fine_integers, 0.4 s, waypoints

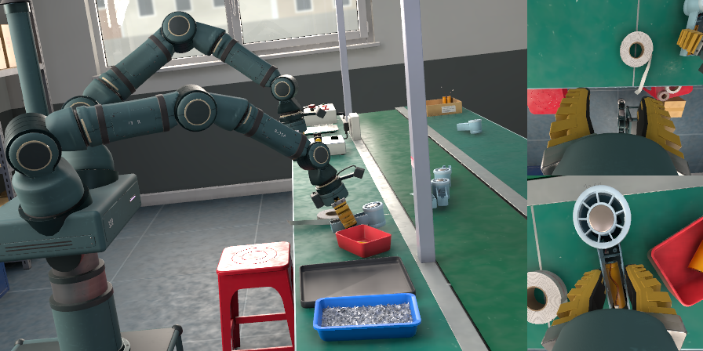R 747 61 40, 38 3 -93, 8 -100 0, 25. L 641 269 186, 12 -4 -99, -16 -99 2, 61. Camera 652 -1549 562, -7 97 -23, 99 4 -12
74725,6066,4002,-30662,-1214,-5993,2462,64114,26904,18557,30987,-2555,1974,6131

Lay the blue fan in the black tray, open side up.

73868,347,8947,-30663,-1213,-5993,1462,64051,26896,18623,30987,-2561,1987,6013
